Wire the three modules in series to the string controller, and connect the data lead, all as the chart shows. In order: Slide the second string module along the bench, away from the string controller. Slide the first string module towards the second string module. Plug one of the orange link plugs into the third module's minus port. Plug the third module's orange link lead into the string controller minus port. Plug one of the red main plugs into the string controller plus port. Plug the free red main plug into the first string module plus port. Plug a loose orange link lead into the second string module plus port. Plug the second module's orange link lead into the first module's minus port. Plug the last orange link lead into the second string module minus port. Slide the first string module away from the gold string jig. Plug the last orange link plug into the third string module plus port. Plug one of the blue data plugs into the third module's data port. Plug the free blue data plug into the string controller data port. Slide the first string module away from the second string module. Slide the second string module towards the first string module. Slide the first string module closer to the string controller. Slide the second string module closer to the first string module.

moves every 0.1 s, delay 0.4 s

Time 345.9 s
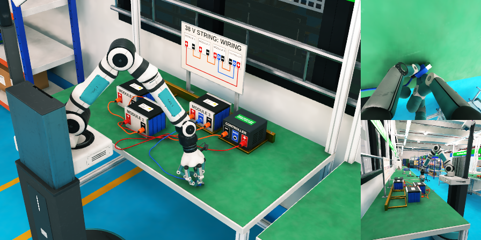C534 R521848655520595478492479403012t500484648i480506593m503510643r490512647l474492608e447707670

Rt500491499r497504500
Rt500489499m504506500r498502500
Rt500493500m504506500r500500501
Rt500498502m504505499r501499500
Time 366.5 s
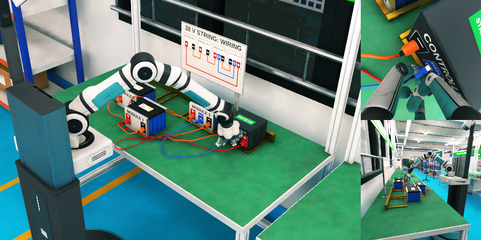C534 R563841722524589540579506439011t500483649i480506593m503510644r490508643l474492608e466727683

hold
R501497501
R502495501501500499500
R503495503502500498500
R504496503503500496500
R502498502
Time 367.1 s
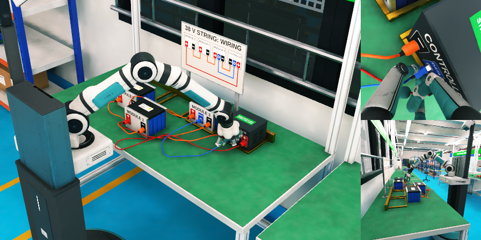C534 R563841722523589540579506439011t500484649i480506593m503511644r490509643l474492608e466727683

hold
hold
Rt500491499m504505500r496505500
hold
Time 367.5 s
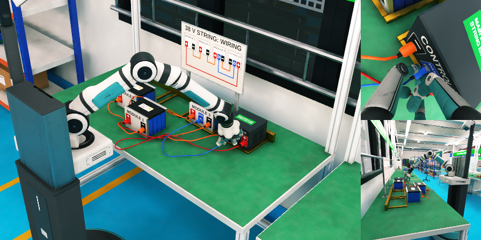C534 R564840723526587542580505440011t500484648i480506593m503511644r490509643l474492608e466727683

Rt500491499
Rt500490498m504505500r497506500
Rt500492500m505505500r497506499
Rt500495501m506504500r497506499
Rt500501500m507503500r496506500
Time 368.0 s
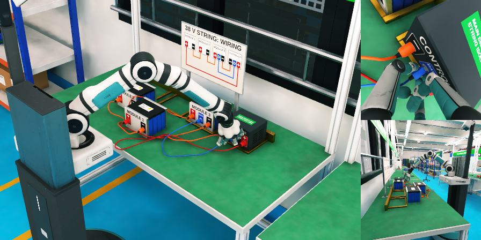C534 R565840724526587542580505440020t500477647i480506593m504513643r487512642l474492608e466727683

R500499500m508503499
Rt500503499m508502499
Rt500502499m510502500
R500498500500500500500m512505504
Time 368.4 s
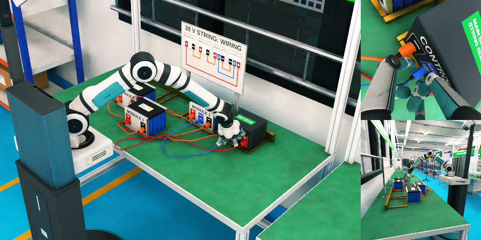C534 R564840723526587542579505439031t500469647i480506593m505515640r484518642l474492608e466726683

Rm514506506
Rt500502499m509504504
R499499499496502502500m509504504
R497500498492504504500m509504504
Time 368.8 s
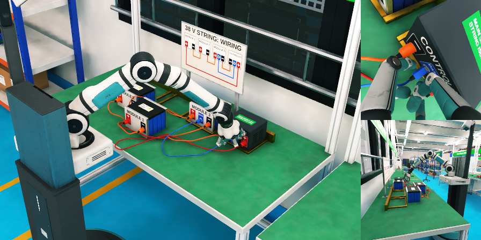C534 R564840723527587542579505439031t500472646i480506593m506515637r484520642l474492608e466726683

R495500497490505505500m507505504
R493501497490505505500m504508504
R494501496490505505500m501510503
R495500496492505504500t500501500m500505502r501500502
